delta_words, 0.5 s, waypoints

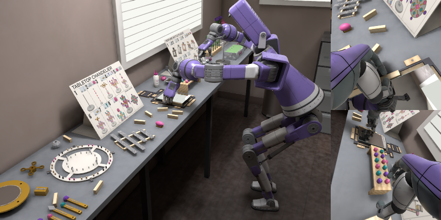R 250 674 2095, 0 100 0, -84 0 -54, 39, tips 15 10 116, 15 84 117, 6 43 74, -10 40 66. L -10 808 1730, -9 94 34, 45 -27 85, 2, tips 18 -34 106, 18 -57 108, 7 -45 64, -10 -42 57. Base. Camera 827, -1 45 89, 100 3 0

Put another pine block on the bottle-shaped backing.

R right 0t500500500i500500499m500500500r500500500 L right 1 down 1 away 1 tipaway 0 close 1t500496498i501503497m500500500r500500500
